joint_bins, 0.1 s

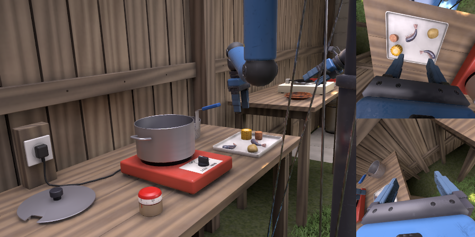R joints 38 -11 111 52 -80 133, 463 -296 233, 69 44 -57, 30 -90 -32, 94. L joints -15 -7 112 5 -106 50, 371 120 166, -3 -8 -100, -56 83 -4, 60. Torso joints 800. Base. Camera -745 715 423, 94 -27 -23, -29 -96 -6

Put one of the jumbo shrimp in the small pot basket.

128 128 128 128 128 128 255 124 124 129 124 134 117 163 128 128 128 128
